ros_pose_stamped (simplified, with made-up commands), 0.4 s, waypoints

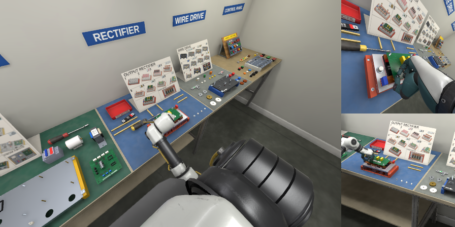R 423 -312 82, 6 -5 -100, 75 -66 8, 1, tips 17 34 106, 18 57 108, 6 43 71, -10 40 62, -21 39 56. Base. Head -39 48. Camera 52 -53 698, 52 -42 -75, -63 -77 0
pose: {position: {x: 0.4228, y: -0.3120, z: 0.0822}, orientation: {x: 0.910, y: 0.412, z: 0.016, w: 0.037}}
gripper: {position: 0.0012}
thumb: {thumb_x: 0.0173, thumb_y: 0.0342, thumb_z: 0.1060}
index: {index_x: 0.0182, index_y: 0.0574, index_z: 0.1084}
middle: {middle_x: 0.0065, middle_y: 0.0434, middle_z: 0.0707}
ring: {ring_x: -0.0097, ring_y: 0.0399, ring_z: 0.0624}
little: {little_x: -0.0207, little_y: 0.0390, little_z: 0.0562}
base: {forward: 0.0000, left: 0.0000, turn_left: 0.000}
head: {pan: -0.685, tilt: 0.838}

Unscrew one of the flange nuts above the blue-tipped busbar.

pose: {position: {x: 0.4247, y: -0.3121, z: 0.0816}, orientation: {x: 0.740, y: 0.671, z: 0.027, w: 0.031}}
gripper: {position: 0.0000}
thumb: {thumb_x: 0.0185, thumb_y: 0.0472, thumb_z: 0.0993}
index: {index_x: 0.0213, index_y: 0.0442, index_z: 0.1013}
middle: {middle_x: 0.0065, middle_y: 0.0434, middle_z: 0.0666}
ring: {ring_x: -0.0097, ring_y: 0.0399, ring_z: 0.0584}
little: {little_x: -0.0208, little_y: 0.0396, little_z: 0.0529}
base: {forward: -0.0001, left: 0.0000, turn_left: 0.000}
